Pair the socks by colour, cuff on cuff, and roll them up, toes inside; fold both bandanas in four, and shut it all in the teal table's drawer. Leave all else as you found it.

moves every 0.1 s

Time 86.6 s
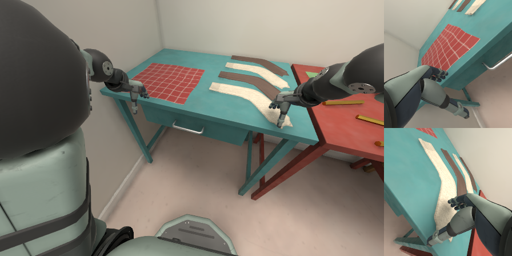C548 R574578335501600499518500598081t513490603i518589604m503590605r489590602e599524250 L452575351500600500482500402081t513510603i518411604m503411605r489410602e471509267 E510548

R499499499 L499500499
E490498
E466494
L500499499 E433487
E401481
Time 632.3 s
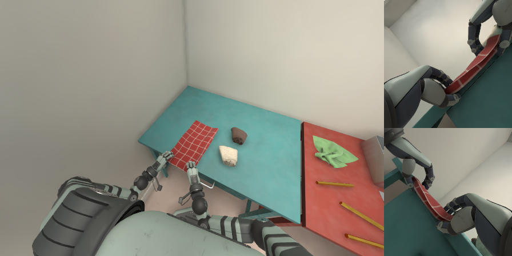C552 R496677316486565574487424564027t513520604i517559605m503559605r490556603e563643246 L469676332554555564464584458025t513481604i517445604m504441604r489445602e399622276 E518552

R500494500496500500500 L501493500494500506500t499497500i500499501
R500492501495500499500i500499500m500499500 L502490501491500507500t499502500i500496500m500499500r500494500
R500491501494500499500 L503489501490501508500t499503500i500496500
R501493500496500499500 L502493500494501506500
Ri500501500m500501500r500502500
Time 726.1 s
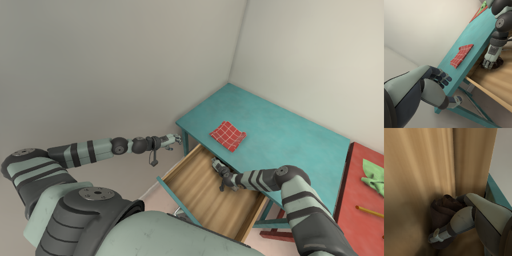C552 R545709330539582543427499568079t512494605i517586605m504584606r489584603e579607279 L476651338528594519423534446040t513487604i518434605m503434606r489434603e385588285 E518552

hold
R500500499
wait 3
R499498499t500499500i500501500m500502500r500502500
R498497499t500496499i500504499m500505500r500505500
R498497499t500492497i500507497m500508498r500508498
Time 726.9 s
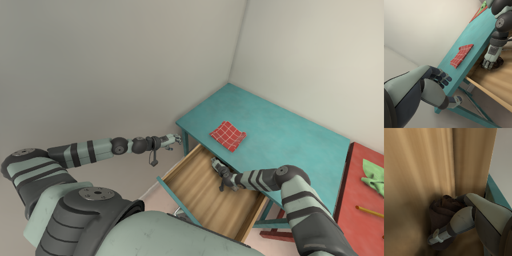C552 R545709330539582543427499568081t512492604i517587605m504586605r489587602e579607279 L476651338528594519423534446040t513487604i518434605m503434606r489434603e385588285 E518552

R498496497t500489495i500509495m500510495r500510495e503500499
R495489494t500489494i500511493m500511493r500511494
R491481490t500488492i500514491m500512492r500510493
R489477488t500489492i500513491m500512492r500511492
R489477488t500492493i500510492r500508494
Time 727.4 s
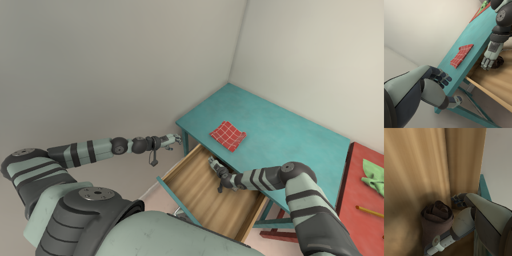C552 R541702327539582542427499568081t513477597i517600598m503602598r489601595e581602281 L476650338528594519423534446040t513487604i518434605m503434606r489434603e385588284 E518552

R490477488t500495496r500506496
R490477488e507488501
R490474488m500501499e508486501
R490471489e508485501
R490468489e509484500
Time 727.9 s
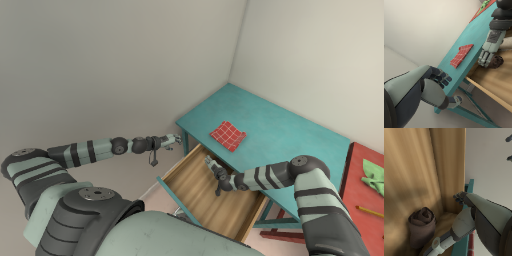C552 R535687321539582543427499568081t512471591i517608591m503608593r489608590e585594282 L476650338528594519423534446040t513487604i518434605m503434606r489434603e385588285 E518552

R491471490e509487499
R495482493
R499494497
hold
hold
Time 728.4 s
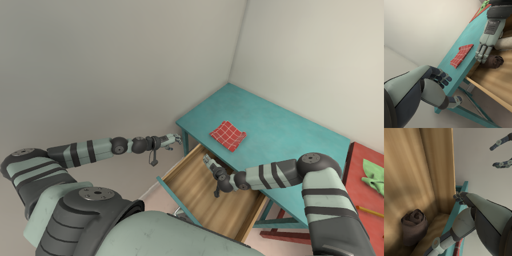C552 R532679318539582543427499568081t512471591i517608591m503608593r489608590e588590281 L476650338528594519423534446040t513487604i518434605m503434606r489434603e385588285 E518552

hold
hold
R500500498
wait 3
Ri500499501
Rt500504503i500495505m500497502r500499501
Rt501510508i500489509m500491507r500495504
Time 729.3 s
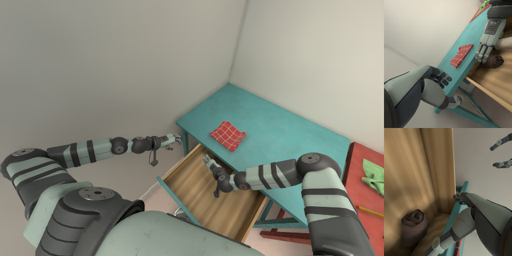C552 R532679318539582543427499568081t512471592i517607593m503608593r489608590e588590282 L476650338528594519423534446040t513487604i518434605m503434606r489434603e385588285 E518552

Rt501515510i500485510m500488509r500492506
Rt500515509i500487508m500485510r500484510
Ri500490505m500488507
Rr500490506
hold
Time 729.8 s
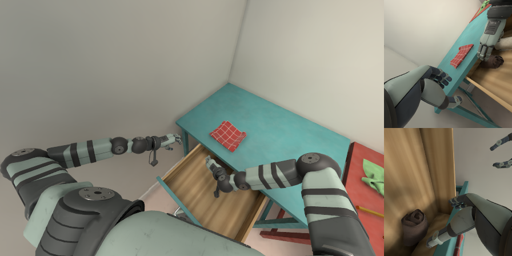C552 R532679318539582543427499568081t513488603i517591603m504592605r489593600e588590282 L476650338528594519423534446040t513487604i518434605m503434606r489434603e385588285 E518552

hold
R503493500498506503500t500504501i500493501m500496500r500495500 L511501503499500501500t500503500i500497500m500497500r500497500
R506486501496511506500t500507501i500490501m500493500r500492500 L522503507499501503500
R509483502495512507500t500510501i500488501m500490500r500489500 L528503509499501504500e519522522
R509483503495512507500t500511501i500493500m500489500r500489500 L528503509499501504500e521520522
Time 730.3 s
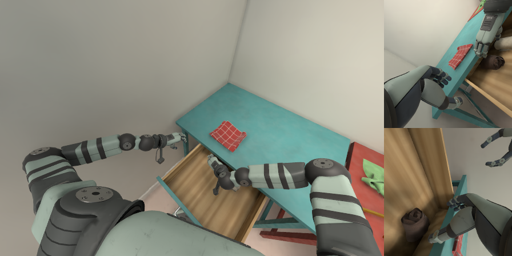C552 R534674319538586534436498577073t513496604i517580605m504583605r489583602e594592277 L484652341525595517422531446045t513490604i518432605m503432606r489432603e391595290 E518552

R508483503496513506500t500506500i500495500m500489500r500490500e512516485 L526503509498501503500
R507483502496513506500t500505500i500496500m500495500r500495500 L525503509498501503500
R507483501495512506500t500504500m500496500r500497500 L526502509499501503500
R507483502495512506500t500503500m500499500 L527503508499501503500
R508483502495512506500t500508500i500495500m500497500 L526503509499501504500
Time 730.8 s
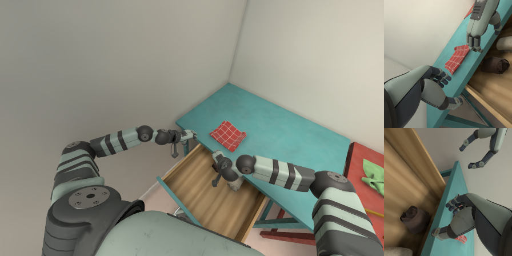C552 R537666320533592520453498588057t513504605i517574605m504574605r489574602e597599271 L497654345521597514420525446046t513490604i518431605m503432606r489432603e403604301 E518552

R508484503495513506500t500502500i500499500m500499500 L526503510498501504500
R510489509497513507500t500506500i500497500m500498500e500502500 L526503510498501503500
R513495515499512508500t500498500i500502500m500501500 L527503512498500503500
R515499517500512508500 L527503513498500504500e535506517
R514499518501512508500 L527504512498500504500e536506515
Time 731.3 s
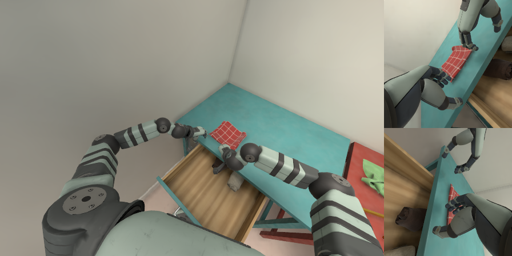C552 R543661327522597507478498597052t513508605i517572605m504572605r489574602e598600270 L512657352514599509417516446046t513490604i518431605m503432606r489432603e421607311 E518552

R514498517500512508500 L527504512498500504500
R514498517500512508500 L526503513498500504500
R513498518501512509500 L526503513498500504500
R513499517500512509500 L526503513498500504500
R514498517500512508500 L527504513498500504500
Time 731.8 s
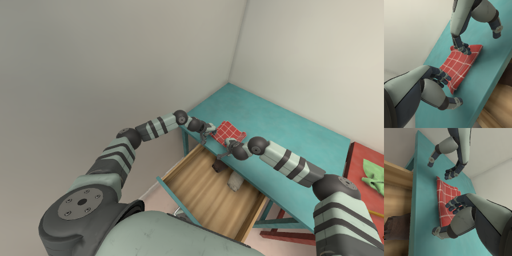C552 R550661336507600503501496600054t513506605i517573605m504573605r489574602e600599269 L527659359506600503416507446046t513490604i518431605m503432606r489432603e440606318 E518552

R513499516501511507500 L525504512499500504500
R508505510501506505500e499506498 L515507508e526500501
R504510505500502502500e499508497 L506510504
R502512502 L502512501
R501512501 L502512501
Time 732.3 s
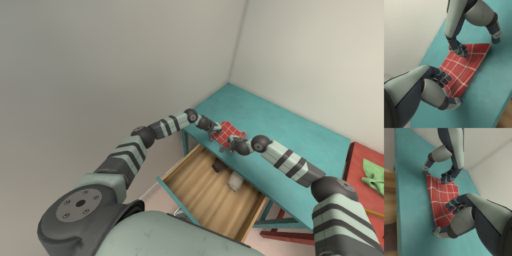C552 R554665342500600503512497599054t513506605i517573605m504573605r489574602e599601268 L534664364503600502416504445046t513490604i518431605m503432606r489432603e451606318 E518552

R502512501 L502513501
R503512502 L502512502
R502507501 L501506501
hold
L499499499
